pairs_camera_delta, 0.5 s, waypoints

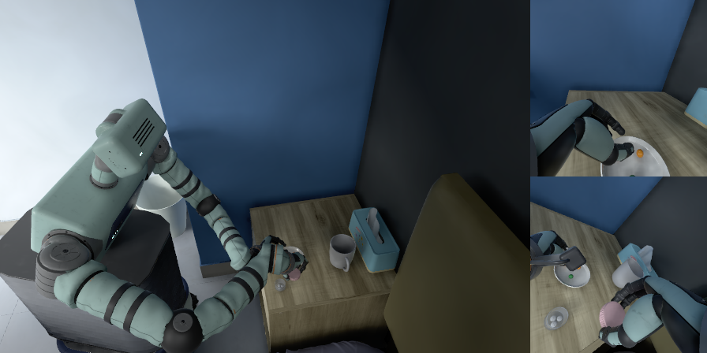R 88 299 1076, 3 75 66, 77 -43 46, 34, tips 12 15 105, 20 61 105, 5 62 105. L 70 258 1255, 82 32 47, 18 63 -75, 6, tips 13 -26 104, 13 -53 105, 5 -36 62. Base. Camera 1546, -3 -76 -65

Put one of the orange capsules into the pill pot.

R: position x=+0 y=+0 z=+0 grip=-15 thumb thumb_x=+1 thumb_y=+12 thumb_z=-2 index index_x=-1 index_y=-6 index_z=-1 middle middle_x=+0 middle_y=-5 middle_z=-2 | L: position x=+0 y=+0 z=+1 rotation rx=-0.1 ry=-0.4 rz=-0.2 grip=-2 thumb thumb_x=+0 thumb_y=+2 thumb_z=+0 index index_x=-1 index_y=-2 index_z=+0 middle middle_x=+0 middle_y=+0 middle_z=+1 | base forward=+0 left=+0 turn_left=+0.0
